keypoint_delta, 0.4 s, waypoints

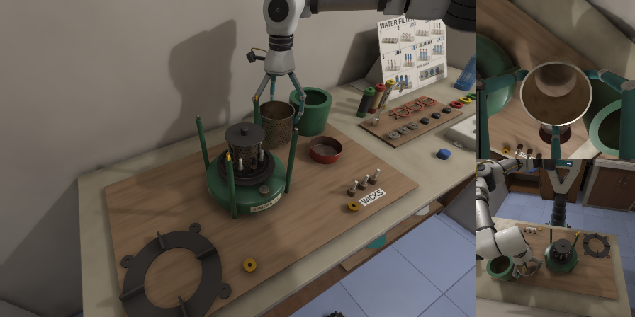R 97 409 615, 0 100 -1, 84 0 55, 106, tips 0 -58 199, 51 30 200, -51 30 200. Camera 1322, -3 69 72, 100 5 0

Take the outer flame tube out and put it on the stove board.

R501521499509500514489500489t500516499i479488498m521487498
